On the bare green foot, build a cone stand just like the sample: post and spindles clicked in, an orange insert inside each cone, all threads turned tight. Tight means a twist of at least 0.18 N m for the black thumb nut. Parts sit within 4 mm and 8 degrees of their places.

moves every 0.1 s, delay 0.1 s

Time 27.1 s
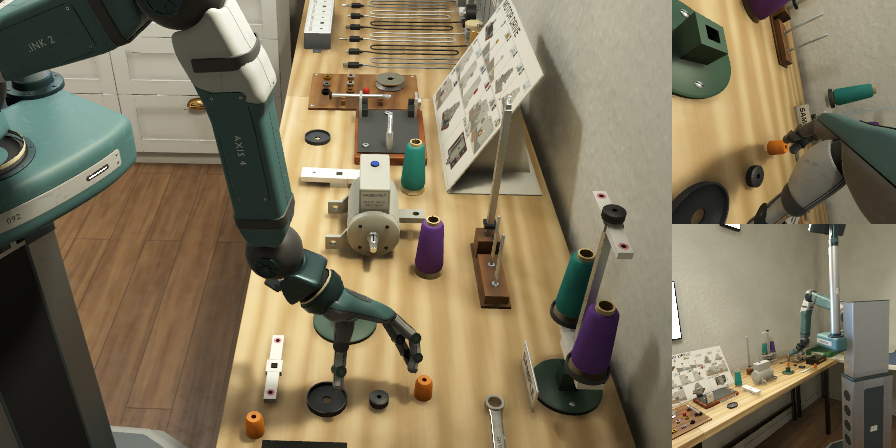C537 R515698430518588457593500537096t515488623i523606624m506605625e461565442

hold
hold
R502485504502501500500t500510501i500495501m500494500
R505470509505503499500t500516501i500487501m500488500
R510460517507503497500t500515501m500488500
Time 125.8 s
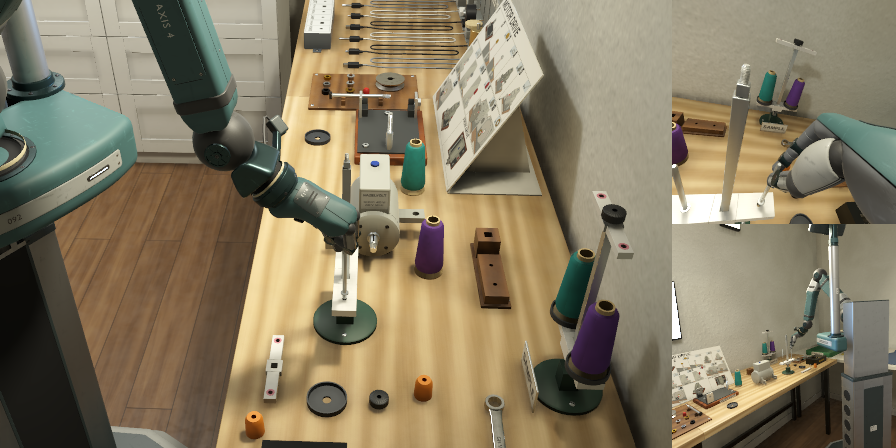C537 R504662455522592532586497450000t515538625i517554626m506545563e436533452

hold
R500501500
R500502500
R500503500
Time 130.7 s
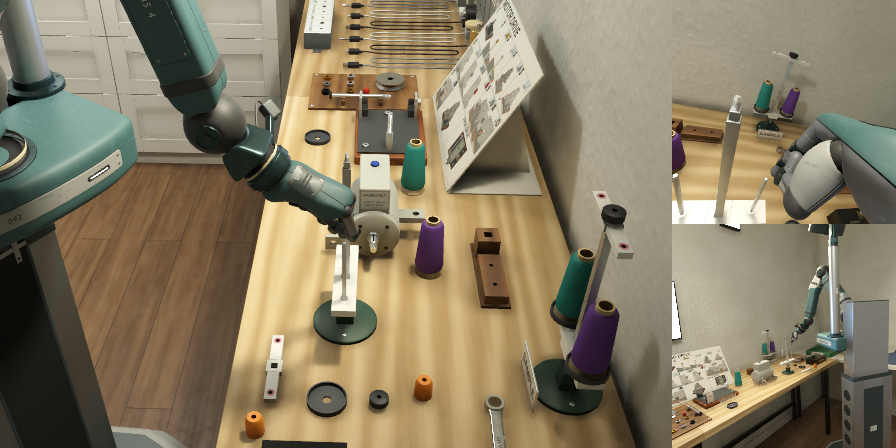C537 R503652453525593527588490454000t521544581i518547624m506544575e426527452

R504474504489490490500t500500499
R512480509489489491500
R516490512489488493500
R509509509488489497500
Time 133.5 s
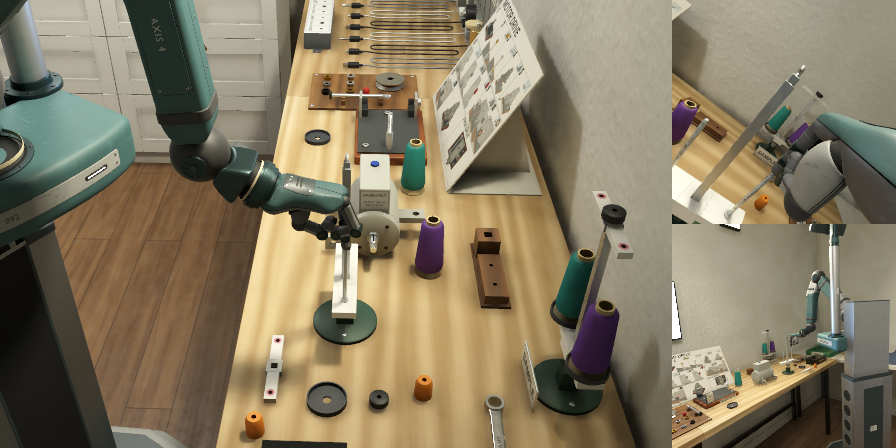C537 R503660454536593503593465489000t521544580i517550625m506544575e439535453

Ri500498499
Ri500497499
R500513500i500499500
R500507500
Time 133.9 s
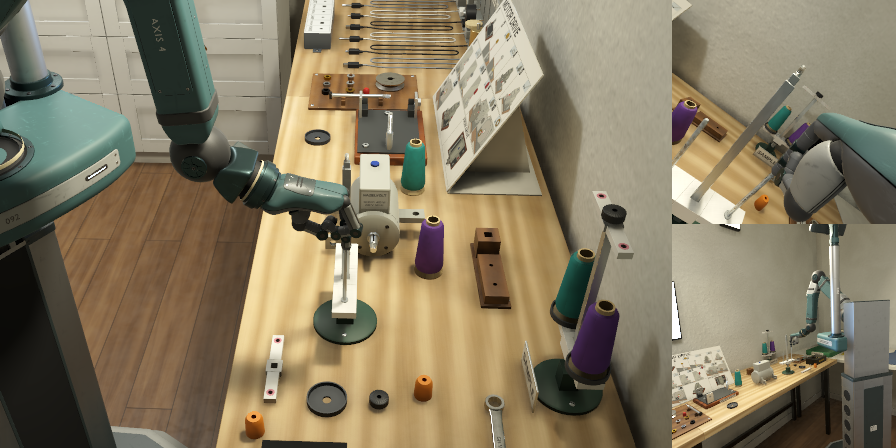C537 R503660454535594503593465489000t521544580i517551625m506544575e439535453

R501501501i500498499
R502496502i501495498
R502492503500499501500
R501488504i500499500
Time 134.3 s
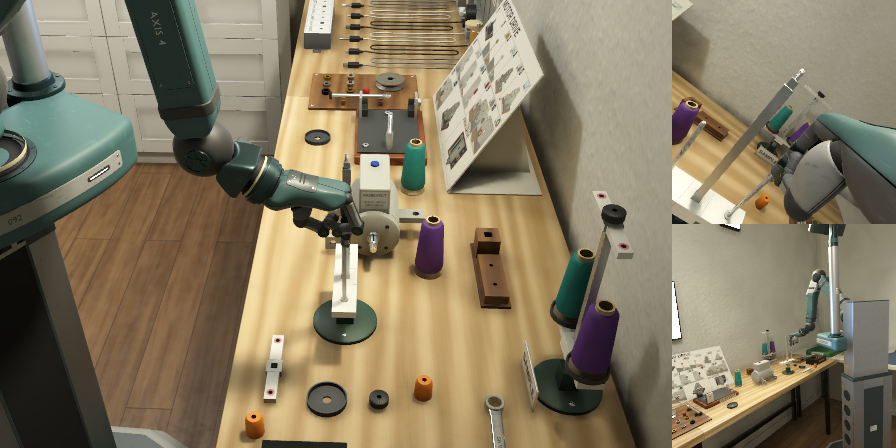C537 R504658455533594503594467490000t521544580i517547624m506544575e436533453

R501490504
hold
hold
R500500500500500500500
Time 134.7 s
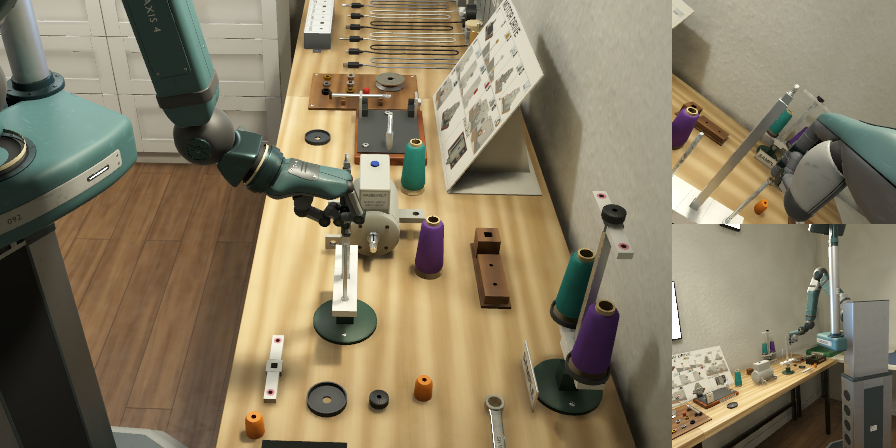C537 R504656456533594504594467490000t521544580i517547624m506544575e434531454

hold
hold
hold
hold
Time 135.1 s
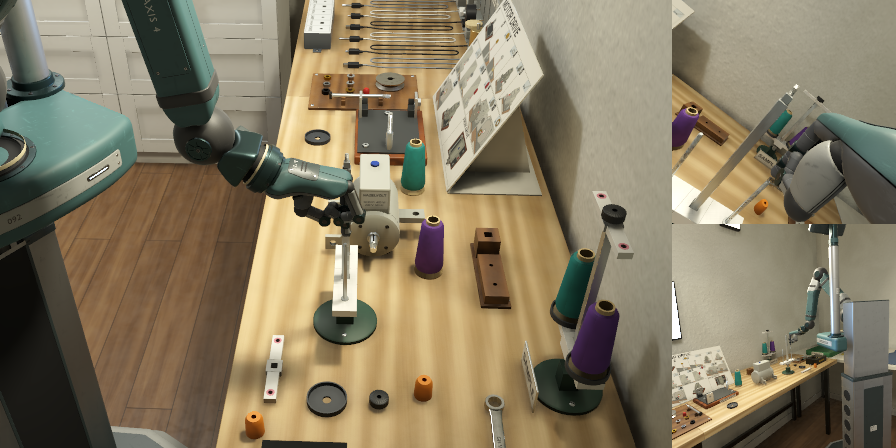C537 R504656456533594504594467490000t521544580i517547624m506544575e434531454

hold
hold
hold
hold
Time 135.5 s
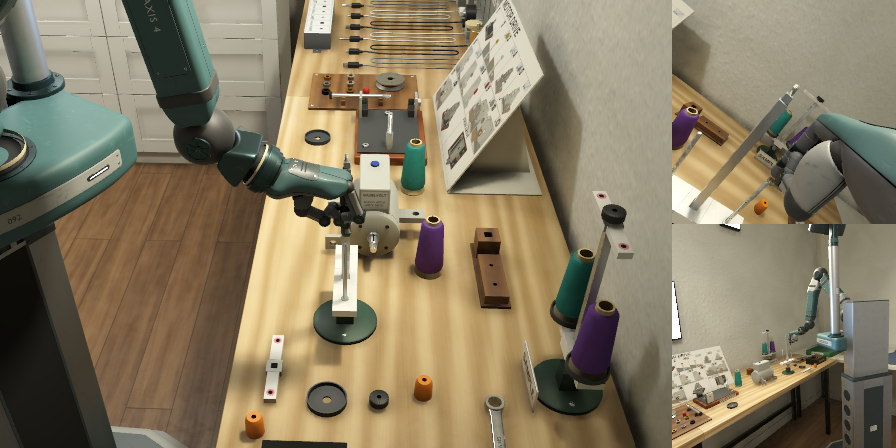C537 R504656456533594504594467490000t521544580i517547624m506544575e434531454

hold
hold
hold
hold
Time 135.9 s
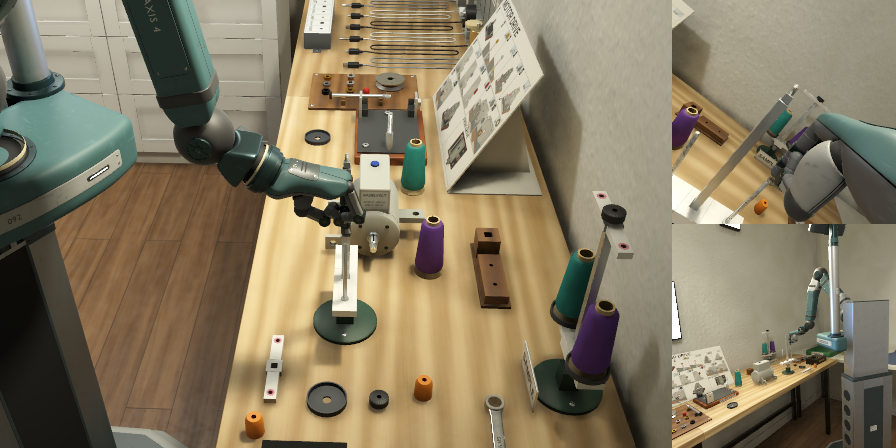C537 R504656456533594504594467490000t521544580i517547624m506544575e434531454

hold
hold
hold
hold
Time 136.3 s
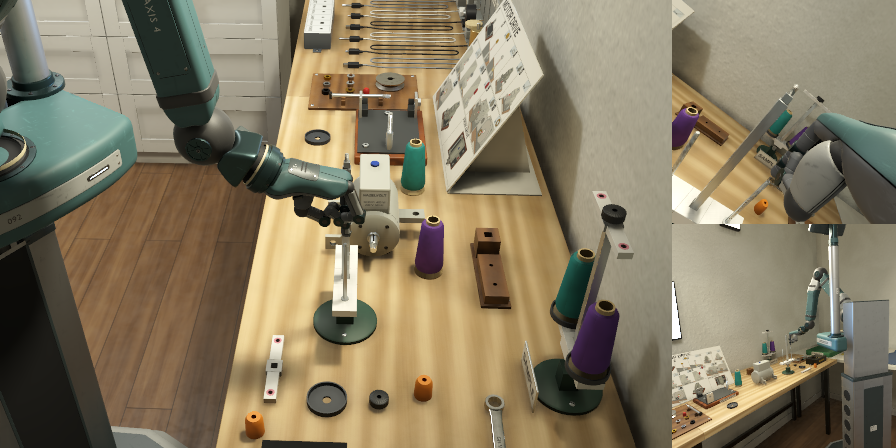C537 R504656456533594504594467490000t521544580i517547624m506544575e434531454

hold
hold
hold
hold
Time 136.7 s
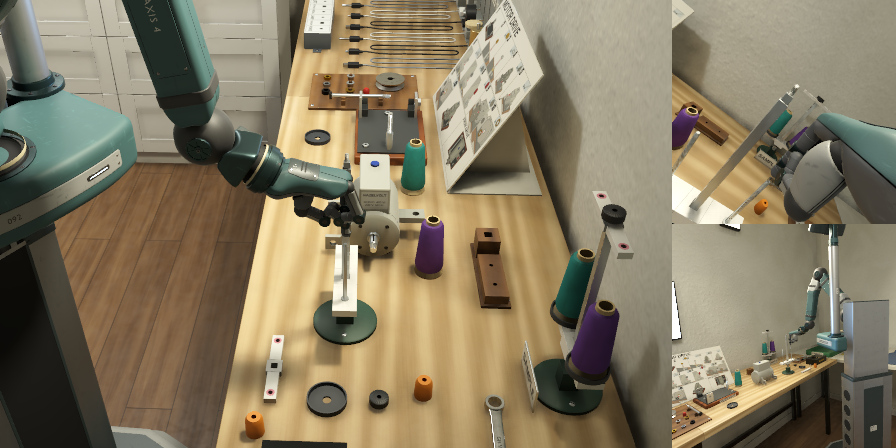C537 R504656456533594504594467490000t521544580i517547624m506544575e434531454

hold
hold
R503486500499500498500
R506471502499499496500
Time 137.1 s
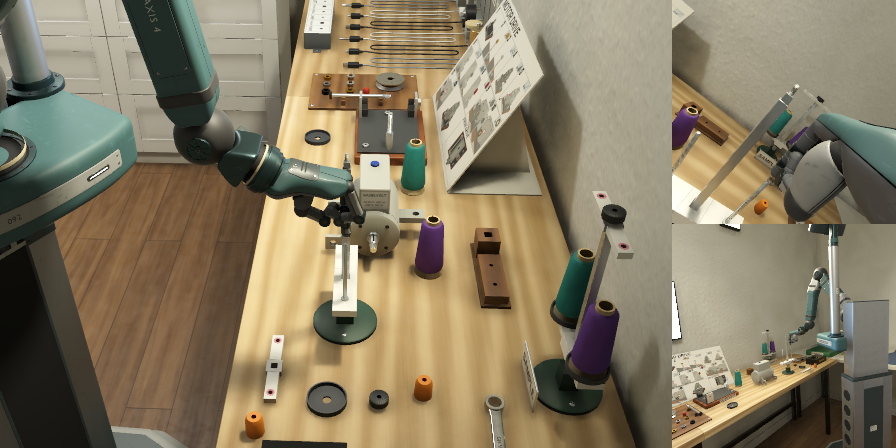C537 R505654456534594503594466491000t521544580i517547624m506544575e432530454

R509459507499498495500
R511455514499496495500
R511461527499493497500
R508474538499490499500
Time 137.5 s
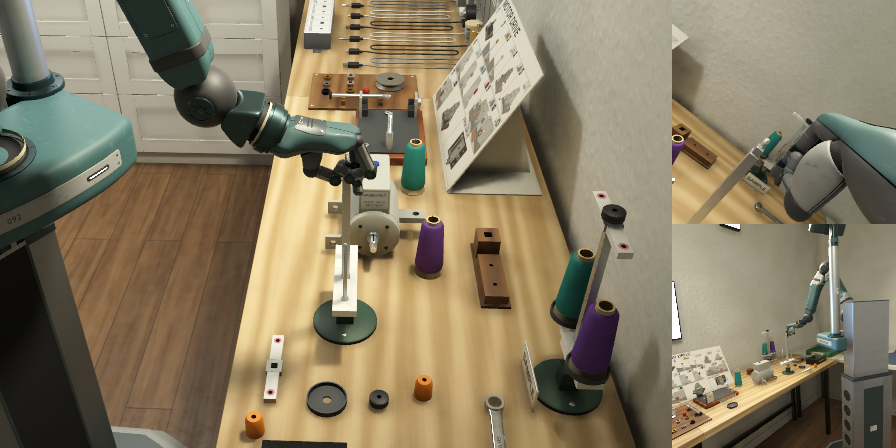C537 R509636462540592504592460497000t521544580i517547624m506544575e418523456

R502498542499490500500
R496521540499490500500
R492538531499492503500
R490545522499495505500
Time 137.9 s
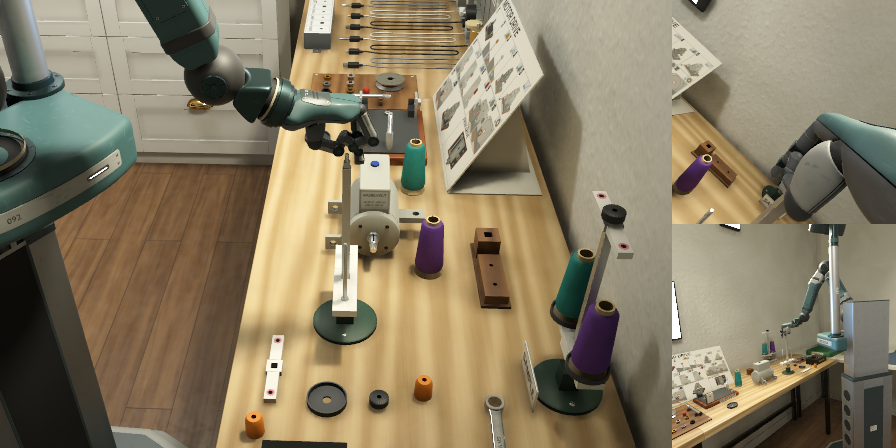C537 R508642478537592508592462510000t521544580i517547624m506544575e424526461

R491540513500497505500
R493530507500498504500
R496517504
hold
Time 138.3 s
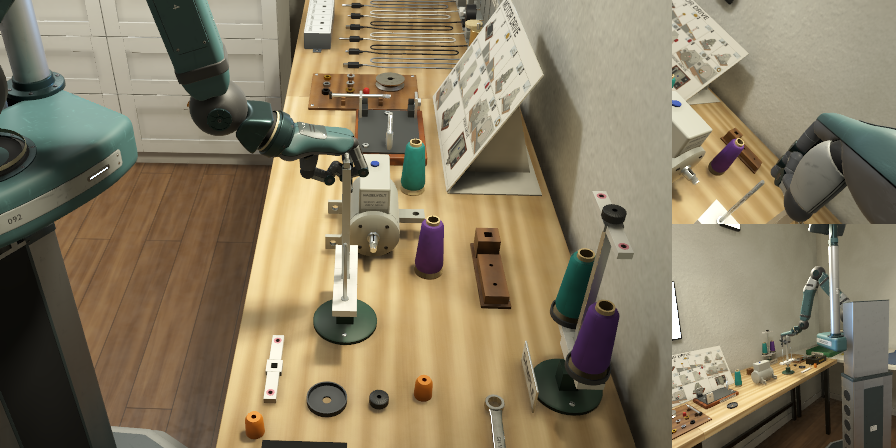C537 R505656481532594508594467513000t521544580i517547624m506544575e434532464

hold
hold
R501505500
R502510500
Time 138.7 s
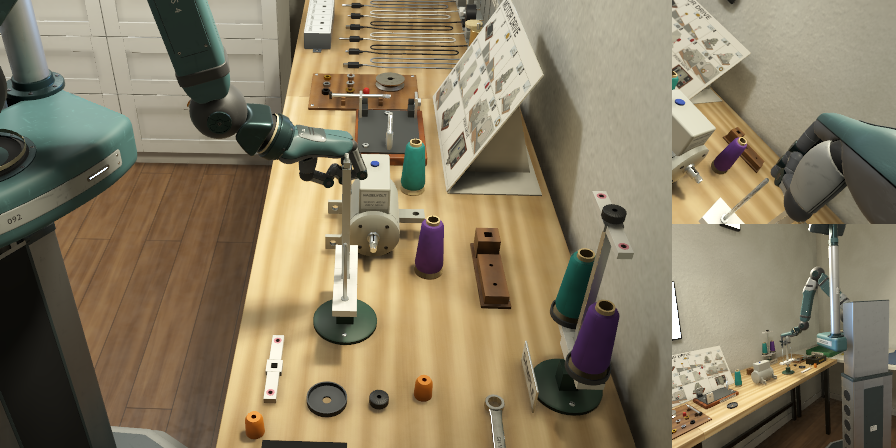C537 R505656481532594508594467513000t521544580i517547624m506544575e435533465

R501511502
R499508504500499500500
R497508503
R498510501i500501500
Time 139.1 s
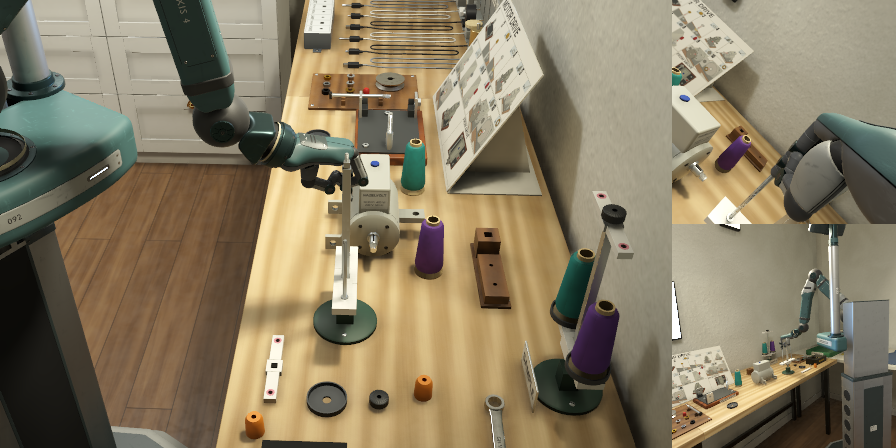C537 R505660483532594509593467514000t521544580i517548624m506544575e438535466

R499514500
R499516500
R498516499
R498516499
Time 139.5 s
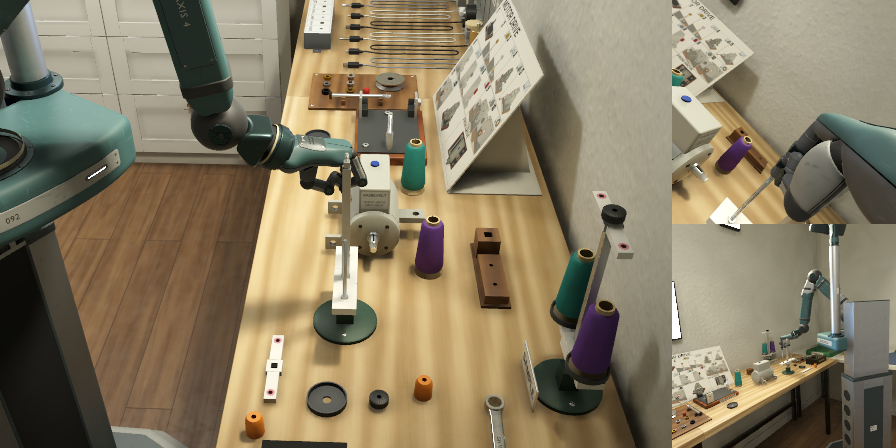C537 R505660483534594509593465514000t521544580i517547624m506544575e439536466

Ri499503501
hold
R499515499
R500508499i500501500
R501499498
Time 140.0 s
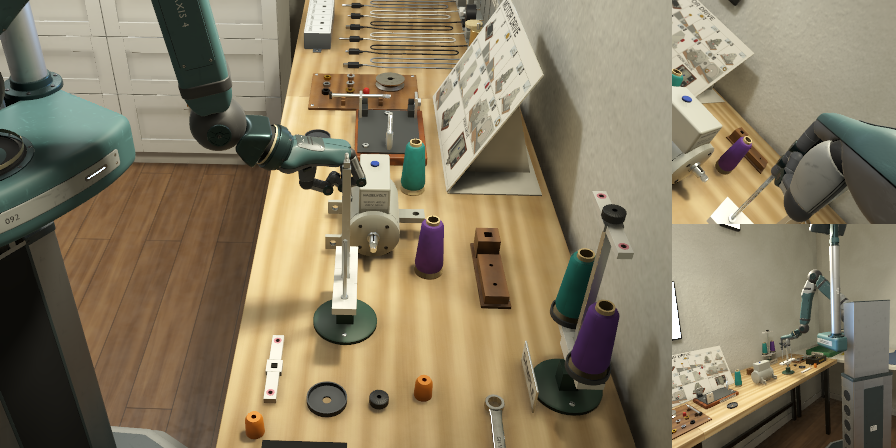C537 R504660483533594509593466514000t521544580i517550625m506544575e438535466

R501492497
R500487495
R499489495500501500500i500502501
hold
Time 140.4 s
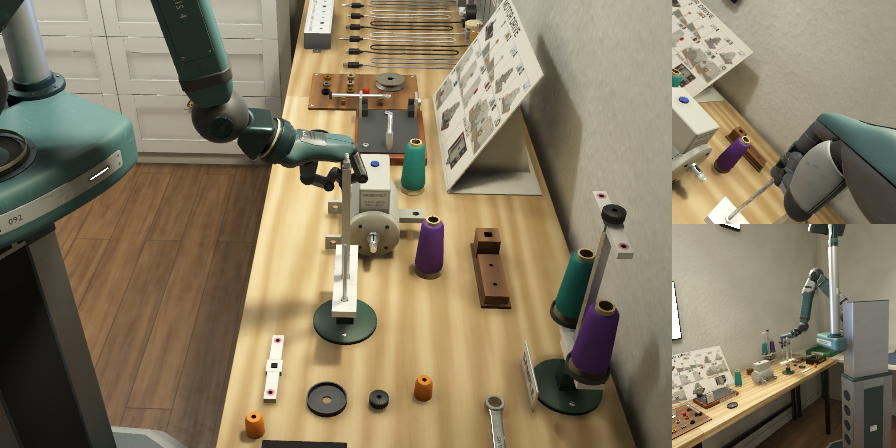C537 R504656482532594508593467514000t521544580i518546624m506544575e434532464

Ri500502501
hold
hold
hold
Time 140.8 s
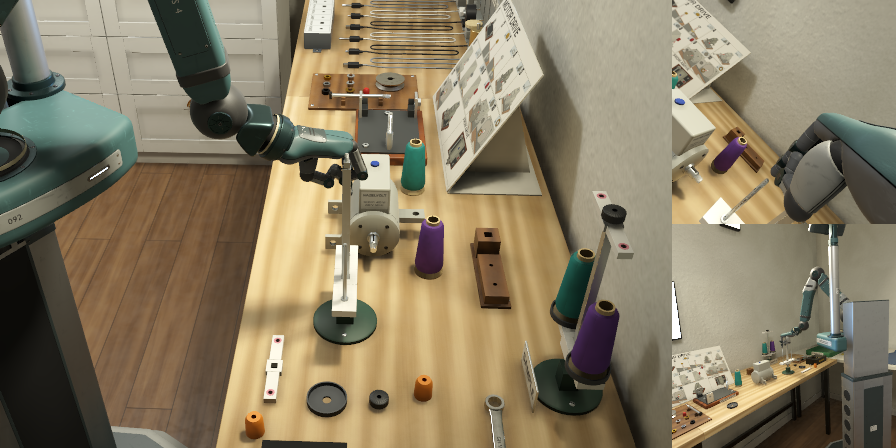C537 R504656481532594508594467513000t521544580i518548625m506544575e434532464

R500500500
Ri500499500
Rt500500501i499501500
Rt499500513i498513503
Rt497486535i497533504
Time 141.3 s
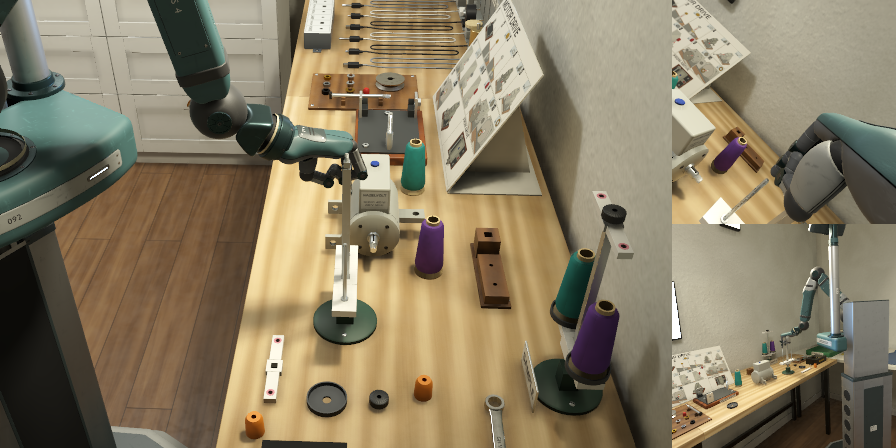C537 R504656481532594508594467513000t521544581i517547624m506544575e434532464

Rt494459542i496545502
Rt495447529i499542498
Rt497457509i501527496
Rt500481499
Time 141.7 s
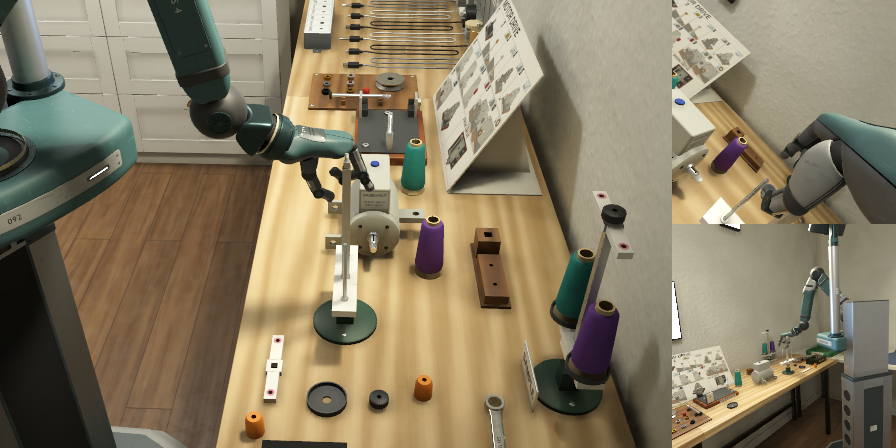C537 R504656481532594508594467513052t515501626i514593627m506544575e434532464

Rt500492498i501510497
hold
hold
hold
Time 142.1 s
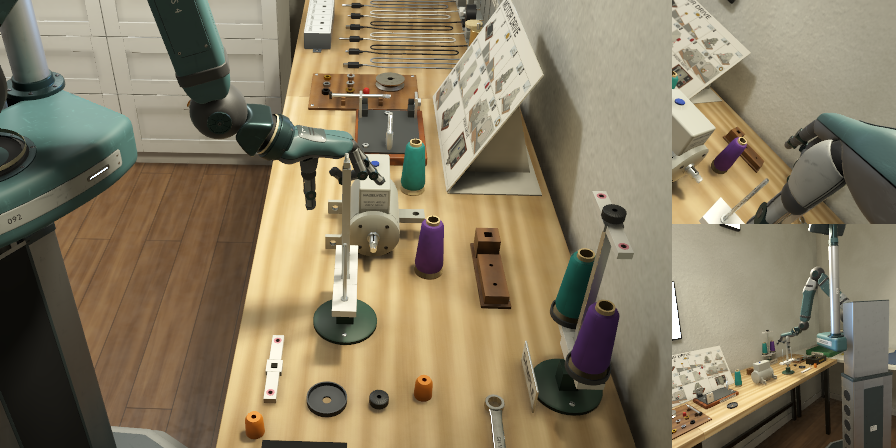C537 R504656481532594508594467513070t515488623i516602625m506544575e434532464

R499486500501500498500t500509501i500490500
R499470499502501497500t500512502i499487501
R497458496503502496500t500512501i500490500
R496453491504504496500i500499501m500500499
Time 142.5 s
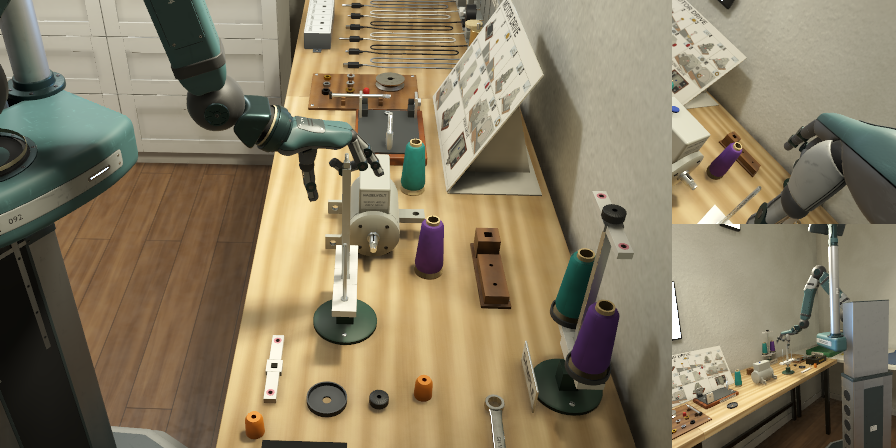C537 R504648481535593510593464512056t515497625i515592626m506544575e425526462

R497460478505508498500t500502500i500499500m500500499
R499474465505512500500t500499500i500499500
R501496456505514501500t500503501i500494500m500500499
R501515453505515501500t500503500i500499500m500500501
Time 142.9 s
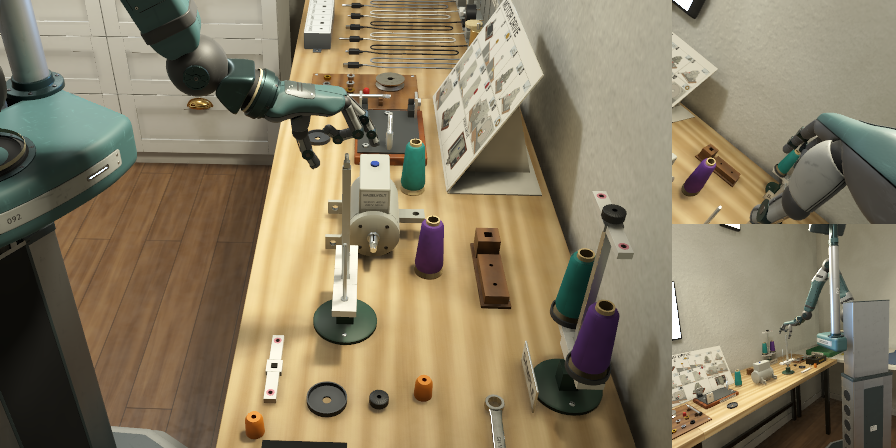C537 R504633471538592512592462497052t515500625i515590626m506544574e413521457

R500529455505514501500i500499500m500500501
R497536459506514501500t500505500i500496500m500500498
R495540462506513502500t500499500i500501500m500499500
R494542465506513502500t500503500i500497500m500500499
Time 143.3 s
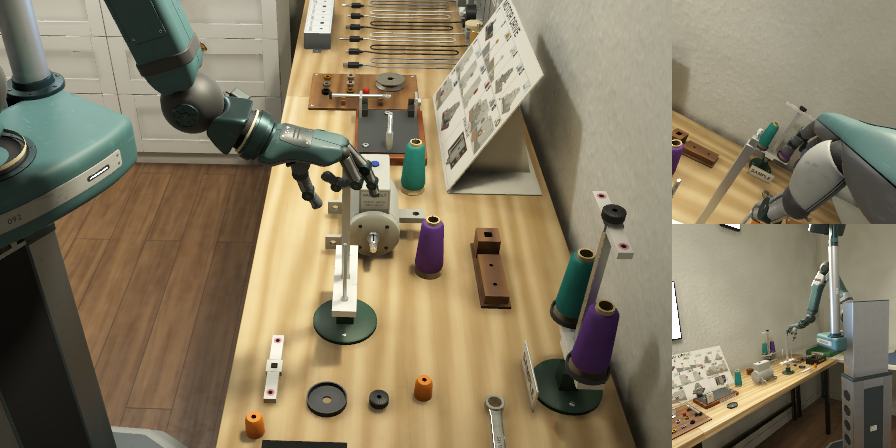C537 R503646453539591512590465475045t515505625i515587626m506544573e427527452

R493544468506512502500t500498499i500503499m500500501
R492545470507512503500
R492546471508512503500m500500501
R492546472508512504500
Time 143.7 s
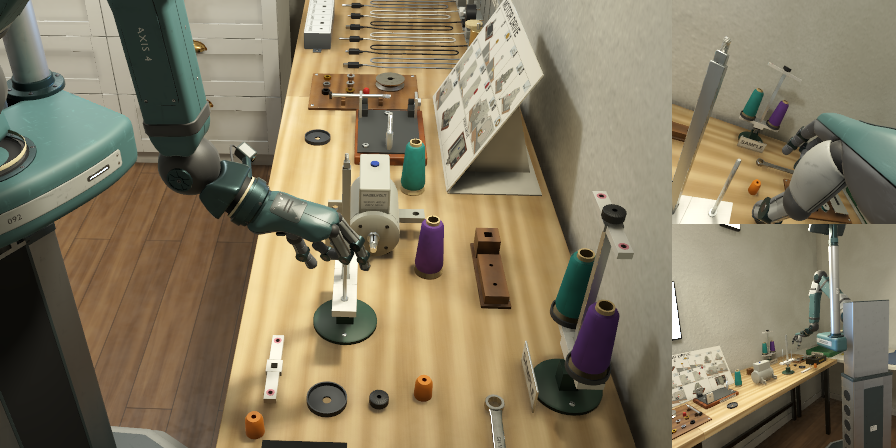C537 R501664441537592515585472456047t516504624i515589625m506544574e443540444

R492547474508512505500
R493548476508512505500
R494548479509511507500
R495547482509511508500
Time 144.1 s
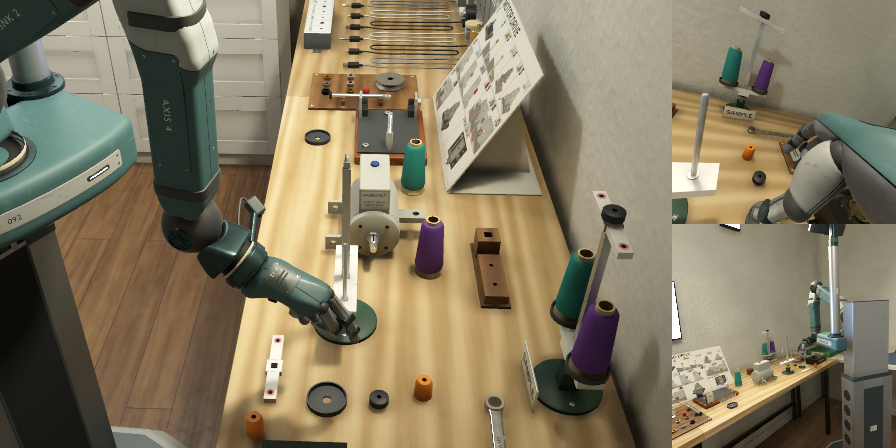C537 R498685431534592520578485439048t515503624i515589625m506543574e454556435

R497540487508508508500
R499531493506505506500
R500516496503503503500
hold
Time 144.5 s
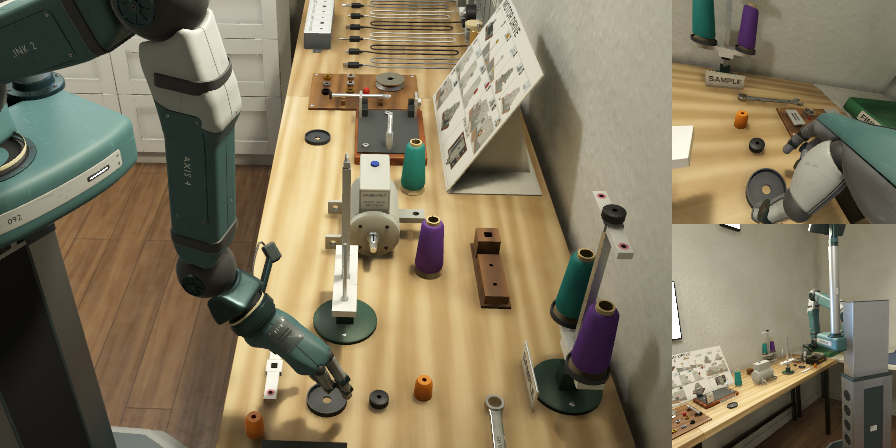C537 R497701427527593526571500430048t515503624i515589625m506543574e459565431

R499500499
hold
R500502500
R501509500
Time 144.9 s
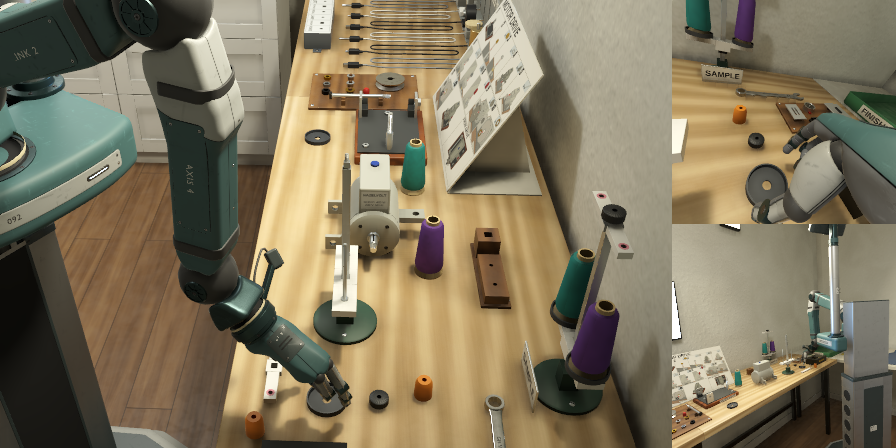C537 R497701427526593527571500430048t515503624i515589625m506543574e459566431

R501517501
R502519501
R501516501500499500500
R501509501
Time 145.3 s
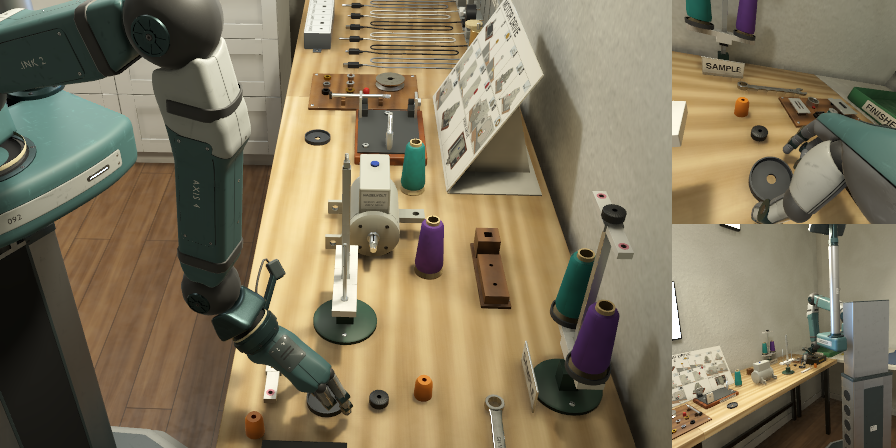C537 R498708427526593527571500430048t515503624i515589625m506543574e462573431

hold
Rt500507500i500494500
hold
Ri500493500
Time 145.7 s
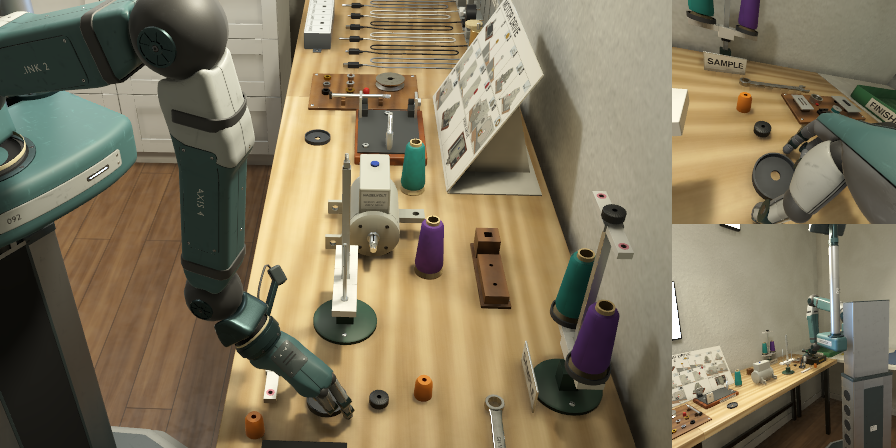C537 R498709428526593527572500430046t516505624i515587625m506543574e462573431

Rt500506500i500494500
Rt499506500i500494500
Ri500494500
Rt499505500
Ri500499500
Ri500496500
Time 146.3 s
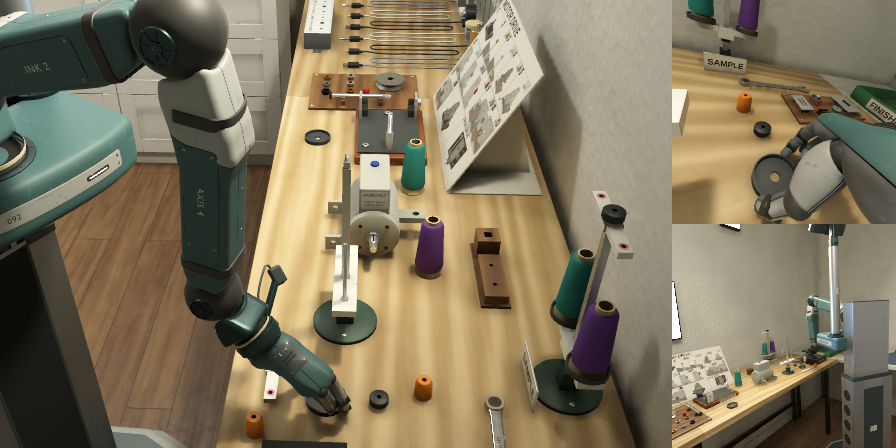C537 R498709428526593527572500430036t516511624i516580625m506543574e462573431

Rt499508500i500492500m500500497
R499500499t500512500i501487499
R499493499i501488499m500500497
R500485500t500513499i501487498m500500497
R500477500500500500500m500500497
R500475500m500500497
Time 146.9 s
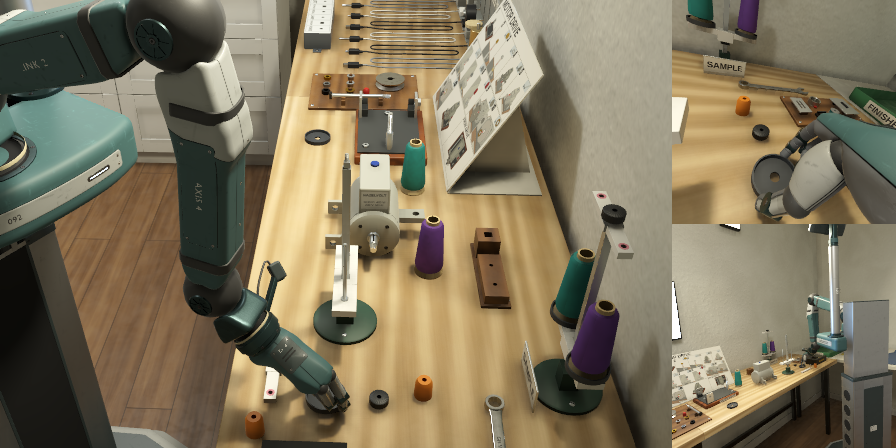C537 R498705427526593527572500430034t516512625i516578625m506544570e460568431

R500484500
Rm500500497
R500500500
Rt500511499i500491499m500500497
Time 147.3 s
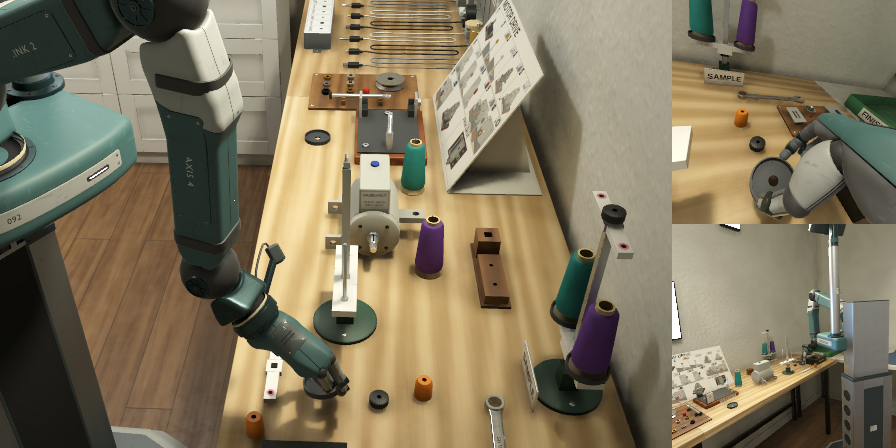C537 R498699427526593527572500430018t516523624i516567624m506544566e458564432

Rt500508499i500493500m500500497
Rt499500501i499502502m500500509
Rt499500501i499502502
Rt499500501i499500501
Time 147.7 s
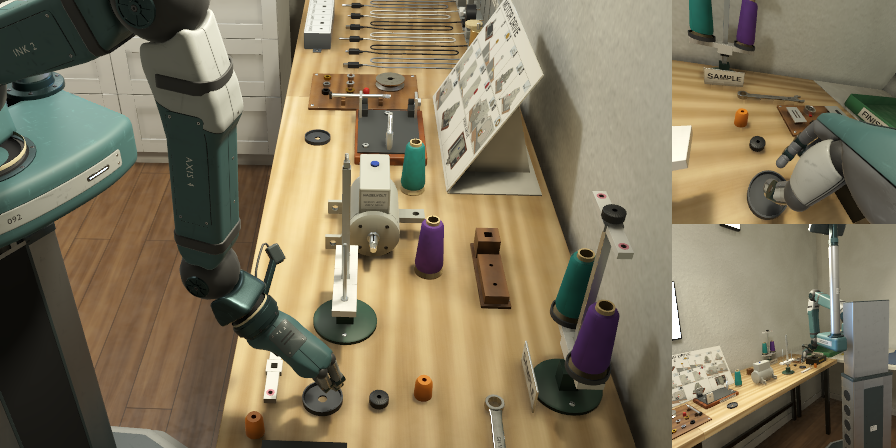C537 R498699427526593527572500430012t516527624i516565625m506543569e458564432

Rt500504500i500496500
Rt500504500i500495500
Rt500504500i500495500
Rt499504500i500495500
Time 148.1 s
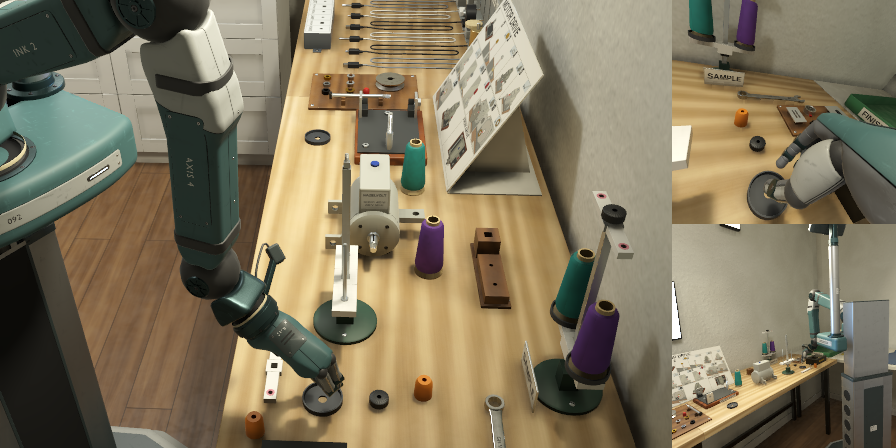C537 R498699427526593527572500430007t516530624i515561625m506544574e458564432

Ri501495500
Rt500504500i501495500
Rt500504500i500495500
Rt500504500i500495500
